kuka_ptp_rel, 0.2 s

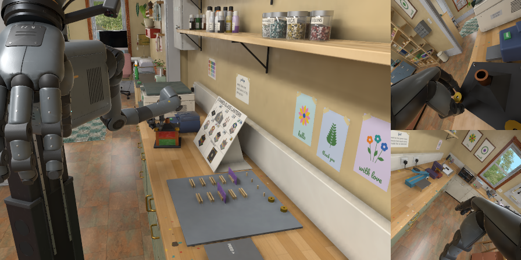R joints 61 114 -43 97 -100 91 -117, 480 -501 529, -1 0 -100, 50 -87 -1, 96, tips 17 -13 122, 29 106 123, 6 107 125, -18 107 121. L joints -19 19 58 89 -11 -103 100, 7 704 123, 0 1 -100, 97 -26 0, 29, tips 15 -23 124, 25 -68 124, 6 -68 125, -13 -40 67. Torso joints 848. Base. Camera 741 -762 660, -31 89 -32, 94 33 0

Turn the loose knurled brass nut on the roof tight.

R: PTP_REL {A1 -0.01, A2 -0.29, A3 0.01, A4 -0.24, A5 -0.19, A6 0.05, A7 -0.07}
L: PTP_REL {A1 0.04, A2 -0.06, A3 -0.06, A4 0.17, A5 -0.12, A6 -0.15, A7 0.02}
L: GRIP(26.4)
L: SET_thumb({thumb_x 1.2, thumb_y -2.4, thumb_z -1.1})
